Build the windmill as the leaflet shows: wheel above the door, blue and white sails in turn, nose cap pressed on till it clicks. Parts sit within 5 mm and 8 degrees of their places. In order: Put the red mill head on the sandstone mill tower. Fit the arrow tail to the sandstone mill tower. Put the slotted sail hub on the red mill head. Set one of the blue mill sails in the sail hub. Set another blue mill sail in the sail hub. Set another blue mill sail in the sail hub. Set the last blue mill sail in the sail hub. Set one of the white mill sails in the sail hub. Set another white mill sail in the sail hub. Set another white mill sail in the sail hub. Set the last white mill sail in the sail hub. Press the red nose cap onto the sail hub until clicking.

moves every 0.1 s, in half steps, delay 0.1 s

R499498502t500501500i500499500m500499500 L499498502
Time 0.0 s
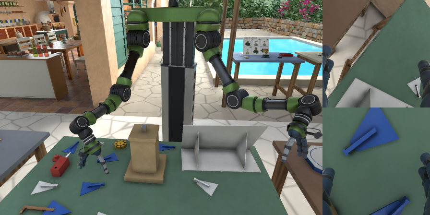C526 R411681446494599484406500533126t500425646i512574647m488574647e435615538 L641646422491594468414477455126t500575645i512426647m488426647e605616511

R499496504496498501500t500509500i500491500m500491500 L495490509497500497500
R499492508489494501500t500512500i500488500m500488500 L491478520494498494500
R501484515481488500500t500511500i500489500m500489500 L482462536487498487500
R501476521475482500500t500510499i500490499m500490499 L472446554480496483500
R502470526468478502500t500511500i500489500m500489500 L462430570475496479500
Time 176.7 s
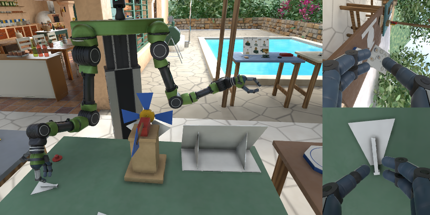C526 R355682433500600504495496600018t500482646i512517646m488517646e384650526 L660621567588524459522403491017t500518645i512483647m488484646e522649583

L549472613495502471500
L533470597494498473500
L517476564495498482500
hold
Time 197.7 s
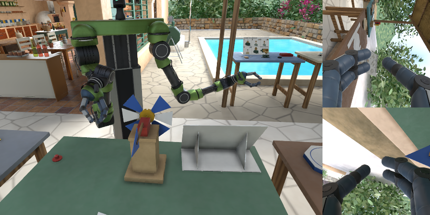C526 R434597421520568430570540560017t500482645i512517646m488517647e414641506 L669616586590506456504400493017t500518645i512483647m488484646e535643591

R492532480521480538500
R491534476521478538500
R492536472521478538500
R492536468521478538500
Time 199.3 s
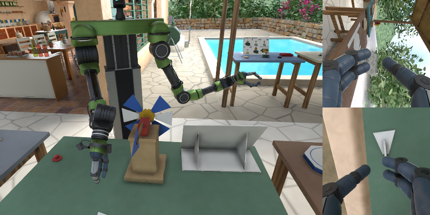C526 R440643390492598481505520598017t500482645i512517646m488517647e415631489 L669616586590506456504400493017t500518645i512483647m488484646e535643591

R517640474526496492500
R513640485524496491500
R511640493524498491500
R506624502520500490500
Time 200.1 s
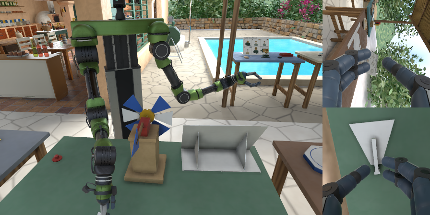C526 R444682386500600505503495600017t500482645i512517646m488517647e414625482 L668616586590506456504400493017t500518645i512483647m488484646e535643591

hold
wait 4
R500498500
hold
hold
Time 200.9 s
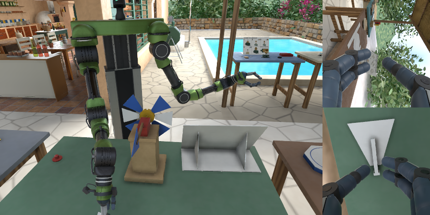C526 R444683386500600505503495600017t500482645i512517646m488517647e414626483 L669616586590506456504400493017t500518645i512483647m488484646e535643591

hold
R497498501
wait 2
R497524501
R497548501
R497562503
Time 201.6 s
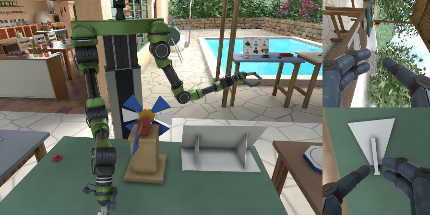C526 R444682386500600504503496600017t500482645i512517646m488517647e414625482 L668616586590506456504400493017t500518645i512483647m488484646e535643591

R497558503
R497546503
R497532501
R497518501
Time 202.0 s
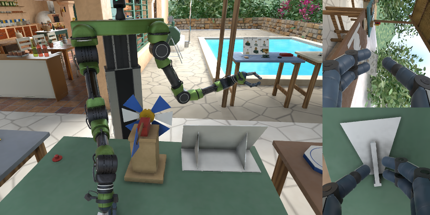C526 R444693386500600505503495600017t500482645i512517646m488517647e415625482 L669616586590506456504400493017t500518645i512483647m488484646e535643591

hold
hold
hold
Rt500503500i500497500m500496500
Rt500504500i500496500m500495500
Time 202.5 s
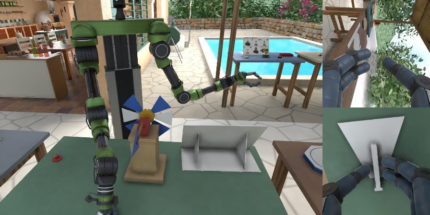C526 R444695386500600504503496600017t500483645i512517646m488517647e415624481 L669616586590506456504400493017t500518645i512483647m488484646e535643591

Rm500495500
Rt500504500i500496500m500495500
Rt500504501i500496501m500495500
Rm500500499
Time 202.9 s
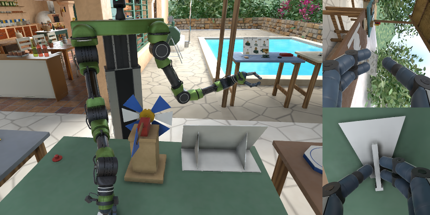C526 R444695386500600504503496600009t500486645i512513646m488512647e415624481 L668616586590506456504400493017t500518645i512483647m488484646e535643591

Rt500504500i500501500m500501499
Rt500501499i500498499m500497499
Rt500508496i500491496m500490497
Rt500515492i500485494m500484494
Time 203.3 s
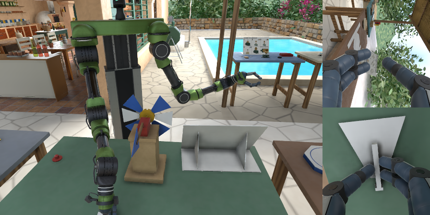C526 R444695386500600504503496600005t500489645i512512647m488512647e415624481 L668616586590506456504400493017t500518645i512483647m488484646e535643591

Rt500520490i500482492m500482492
Rt500519490
R497498503
R497484501
R499464502
R504426501492498499500
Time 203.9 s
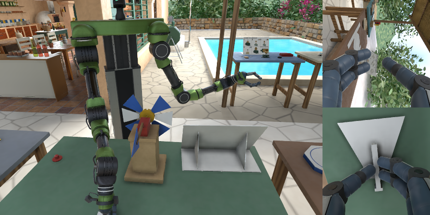C526 R444694386500600505503495600002t500491644i512510646m488510646e415625482 L669616586590506456504400493017t500518645i512483647m488484646e535643591

R511392504484494499500
R518372510475490500500
R521368519466488500500
R520372534460488500500
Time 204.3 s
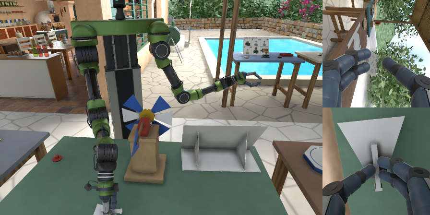C526 R446678386501600495499505600002t500491644i512510646m488510646e414629486 L668616586590506456504400493017t500518645i512483647m488484646e535643591

R518372548456486498500
R514372561456486498500
R506372571456488498500
R502374578455490496500
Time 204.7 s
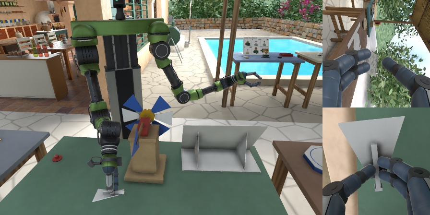C526 R449660392502597474493526596002t500491644i512510646m488510646e412638498 L669616586590506456504400493017t500518645i512483647m488484646e535643591

R498376583456490494500
R497378587456492492500
R496380589458492488500
R500382590458492482500
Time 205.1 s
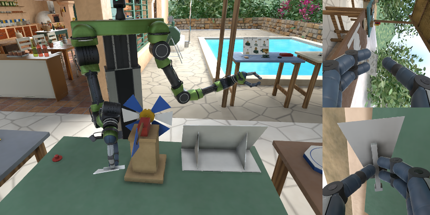C526 R449637406508586449489551585002t500491644i512510646m488510646e409645511 L668616586590506456504400493017t500518645i512483647m488484646e535643591

R504384590459492478500
R509386587460492474500
R515390583461490470500
R521396576462488467500
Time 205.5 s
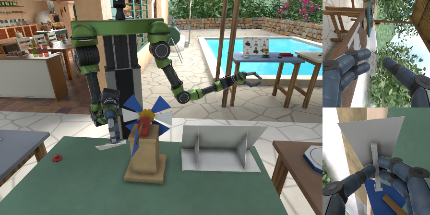C526 R451618420520570432493571570002t500491644i512510646m488510646e405649523 L668616586590506456504400493017t500518645i512483647m488484646e535643591

R525404571466486464500
R531410567470482463500
R534416564473480462500
R539420561475478460500
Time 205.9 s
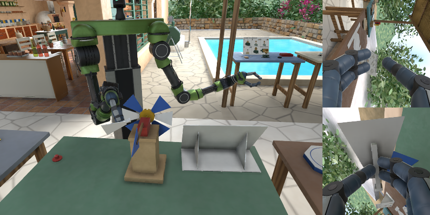C526 R456602431538550423503583556002t500491644i512510646m488510646e401651531 L668616586590506456504400493017t500518645i512483647m488484646e535643591

R542426558476476458500
R546430557478474459500
R549436556480472460500
R551440557483470463500
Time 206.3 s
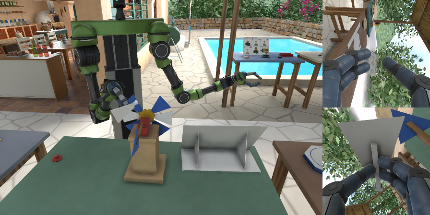C526 R464589441558530424516587546002t500491644i512510646m488510646e398652536 L668616586590506456504400493017t500518645i512483647m488484646e535643591

R552444559485468463500
R551446563485466463500
R552448567486462466500
R550448573485462468500
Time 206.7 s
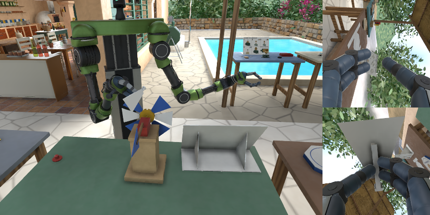C526 R473580450574510434526587542002t500491644i512510646m488510646e396652539 L669616586590506456504400493017t500518645i512483647m488484646e535643591

R550450579487460470500
R547450587487458470500
R544452590487458470500
R538452595488458473500
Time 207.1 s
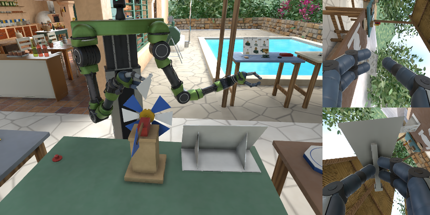C526 R482571464587492452531585542002t500491644i512510646m488510646e395652540 L669616586590506456504400493017t500518645i512483647m488484646e535643591

R535452598488456473500
R530452600488456473500
R527452604488456473500
R521452608488456473500
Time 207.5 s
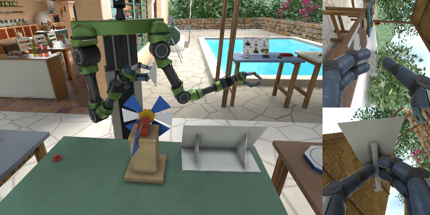C526 R487564478593478472534583544002t500491644i512510646m488510646e395652541 L668616586590506456504400493017t500518645i512483647m488484646e535643591

R516452611488456473500
R510452611488458471500
R504450611491458470500
R497450611492460468500
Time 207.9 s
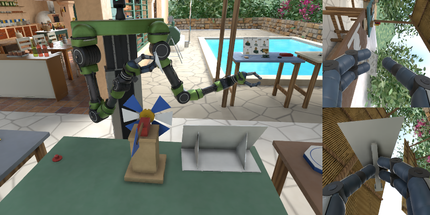C526 R491555498592461499535581548002t500491644i512510646m488510646e396652541 L669616586590506456504400493017t500518645i512483647m488484646e535643591

R492450603493462468500
R490464575495472477500
R493478542
hold
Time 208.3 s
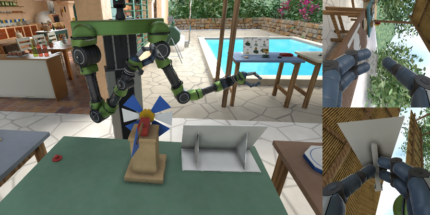C526 R490547513583447517538576552002t500491644i512510646m488510646e397652541 L669616586590506456504400493017t500518645i512483647m488484646e535643591

hold
hold
hold
hold
hold
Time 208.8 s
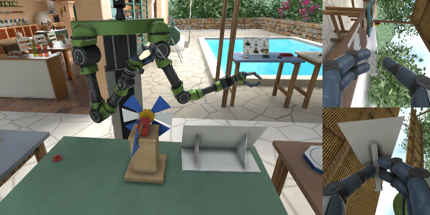C526 R490547514582446519538576553002t500491644i512510646m488510646e397652541 L668616586590506456504400493017t500518645i512483647m488484646e535643591

R495500503
hold
hold
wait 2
R489482532500488487500
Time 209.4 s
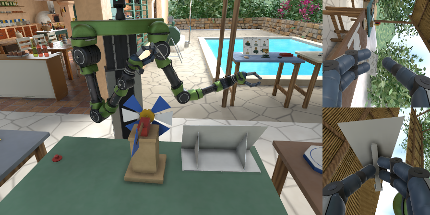C526 R490547514582447519538576553002t500491644i512510646m488510646e397652541 L668616586590506456504400493017t500518645i512483647m488484646e535643591

R483466560501476477500
R475454578504468470500
R471454577509464467500
R467458567512462468500t500518491i500483492
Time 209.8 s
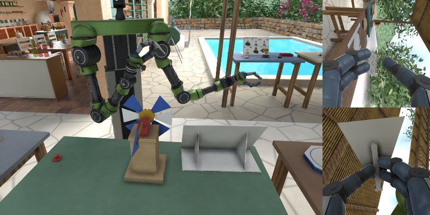C526 R488543521575439526539572557002t500491644i512510646m488510646e398652541 L668616586590506456504400493017t500518645i512483647m488484646e535643591

R465464556516460471500
R464470545517460474500
R465476537519458475500
R467482529521458475500
